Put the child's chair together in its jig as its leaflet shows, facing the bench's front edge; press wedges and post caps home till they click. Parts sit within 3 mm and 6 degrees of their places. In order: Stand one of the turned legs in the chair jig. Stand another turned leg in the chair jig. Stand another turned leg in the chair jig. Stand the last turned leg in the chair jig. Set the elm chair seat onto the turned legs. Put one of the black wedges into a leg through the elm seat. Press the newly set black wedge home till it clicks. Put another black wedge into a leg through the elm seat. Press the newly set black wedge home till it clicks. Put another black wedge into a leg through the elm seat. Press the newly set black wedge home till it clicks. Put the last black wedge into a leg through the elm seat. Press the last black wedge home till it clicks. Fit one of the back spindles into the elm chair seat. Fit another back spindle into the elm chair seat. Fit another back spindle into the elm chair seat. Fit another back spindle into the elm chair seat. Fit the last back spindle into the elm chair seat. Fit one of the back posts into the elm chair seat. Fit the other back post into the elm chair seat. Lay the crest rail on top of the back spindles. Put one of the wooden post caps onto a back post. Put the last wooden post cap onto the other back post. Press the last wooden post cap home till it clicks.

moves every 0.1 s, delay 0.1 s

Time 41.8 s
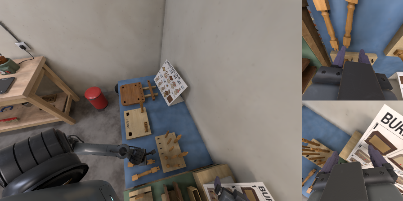C557 R595656231545580540581482444094e515654151 L497722264517599503488499599044e399643270 E546557

L507512488497500513500
L502506495499500507500
hold
hold
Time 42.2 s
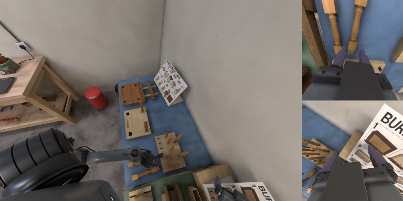C557 R595656231545580540581483444094e515654151 L500727260500600500489500599044e414651258 E546557

hold
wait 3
L503511500
L505523500
L505531501
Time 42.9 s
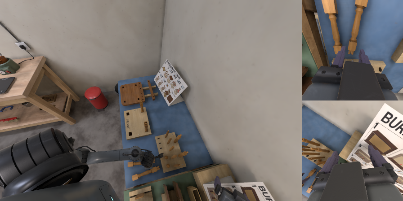C557 R595656231545580540581483444094e515654152 L501729260500600500488500599044e415652259 E546557

L504534501
L502529501
L500520500
L499510500
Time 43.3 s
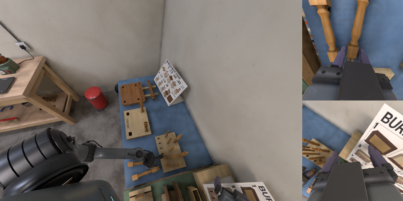C557 R595656231545580540581483444094e515654151 L502742260500600500488500599044e421653266 E546557

Le499500497
hold
hold
L500500500500500500460
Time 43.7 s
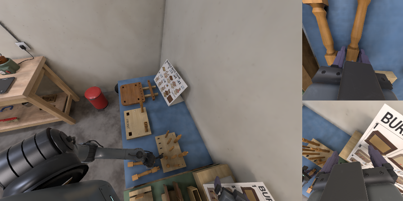C557 R595656231545580540581483444094e515654152 L502745260500600500488500599044e421653266 E546557

L500500500500500500460
L500500500500500500460
hold
L500500500500500500468
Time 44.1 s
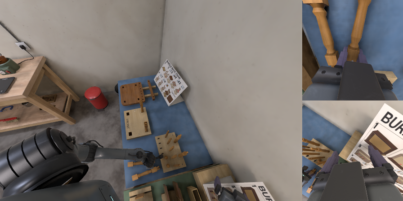C557 R595656231545580540581483444094e515654152 L502745260500600500488500599031e421653266 E546557

hold
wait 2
L499485500500500498500e492497505
L498469501501500496500e482494507
L492456507502500491500
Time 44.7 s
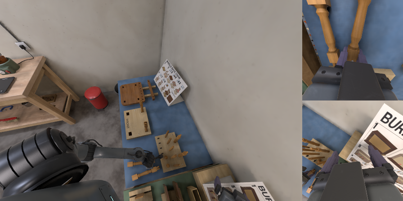C557 R595656231545580540581482444094e515654152 L502740260502600501488500599031e420652267 E546557

L487450515502499486500
L480456526503499481500e444464536
L477465535504498477500e442449548
L474468541504498474500e444438546
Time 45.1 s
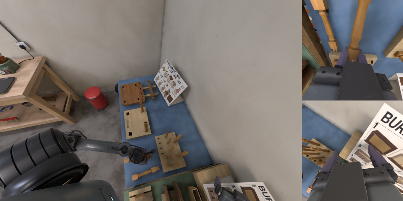C557 R595656231545580540581483444094e515654152 L496721268526597505487499599031e400642277 E546557

L472467546505499471500e450431538
L472467550505499471500
L472469552506498472500
L473472555506498473500
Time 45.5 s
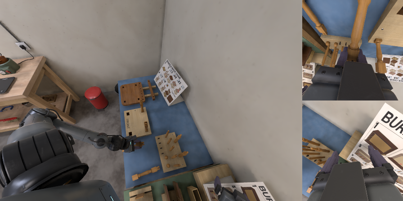C557 R595656231545580540581483444094e515654152 L483707288562577512483499599031e380613295 E546557

L472476556505499474500
L472480558504499477500
L473483559504498479500
L474486561504498480500
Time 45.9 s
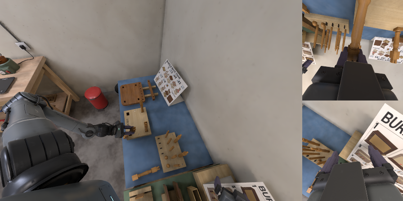C557 R595656231545580540581483444094e515654152 L471697313585549517481499598031e376596303 E546557

L475490561504499482500
L475491561504499483500e499527481
L475491561504498483500e503536478
L475492557503498484500e510541481
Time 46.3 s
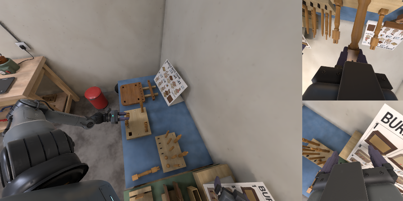C557 R595656231545580540581483444094e515654152 L460692339595523520479499598031e376602299 E546557

L478492553503499485500e519543485
L483496542502499489500
L489502529501499492500
L494507515
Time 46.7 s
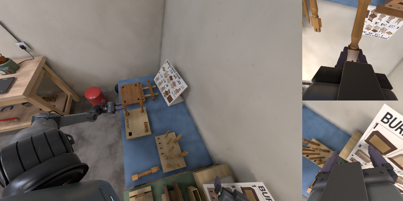C557 R595656231545580540581483444094e515654151 L451690360598503522478500598031e383620293 E546557

L498509505
L500506501
hold
hold
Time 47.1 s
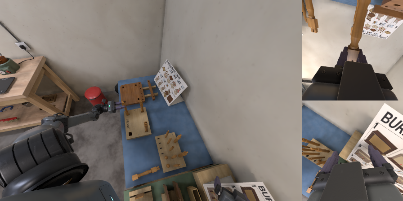C557 R595656231545580540581483444094e515654151 L450693363597501522478500597031e389626293 E546557

hold
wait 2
L500500500500500499500
hold
hold
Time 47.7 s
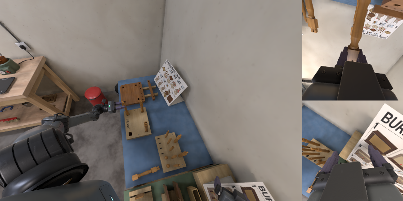C557 R595656231545580540581483444094e515654151 L450693362597500522478500597031e389626292 E546557

hold
L500501501
L501503501
L501504500
L501505500
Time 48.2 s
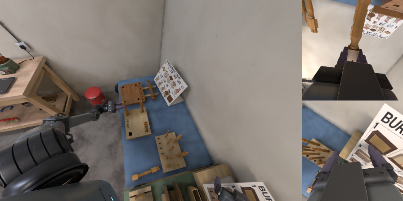C557 R595656231545580540581483444094e515654151 L450693363597500522478500597031e390627293 E546557

L500505500
L500505500
L500505500
L500505500
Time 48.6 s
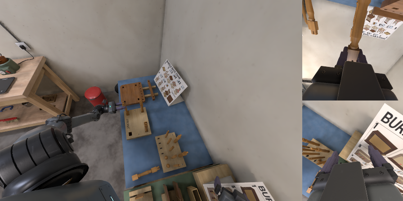C557 R595656231545580540581483444094e515654151 L450696363597500522478500597031e392629293 E546557

L500505501
L500505501
L500505500
L500505500
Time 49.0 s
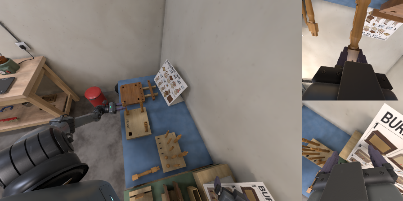C557 R595656231545580540581483444094e515654151 L450698363597500522478501597031e395631293 E546557

L500505500
L500505500
L500505500
L501505500
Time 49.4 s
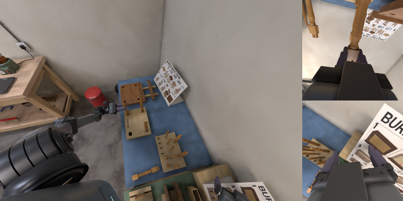C557 R595656231545580540581483444094e515654151 L450700363597500522478500597031e397633293 E546557

L500504500
L500502500
hold
hold
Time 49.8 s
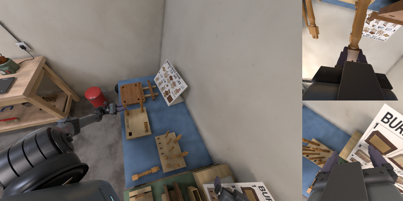C557 R595656231545580540581483444094e515654151 L450702363598500522478501598031e399634293 E546557

L500500500500500500500
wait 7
L500500500500500500513
hold
hold
hold
hold
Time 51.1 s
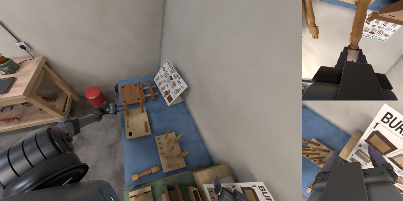C557 R595656231545580540581483444094e515654151 L450701363598500522478501598038e399634293 E546557

hold
hold
hold
hold
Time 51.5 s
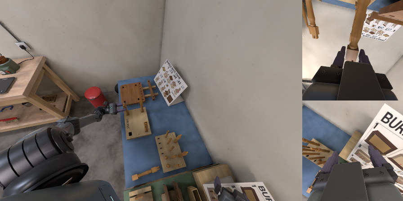C557 R595656231545580540581483444094e515654151 L450701363598500522478501598044e399634293 E546557

hold
hold
L487498497
L476496491500499502500
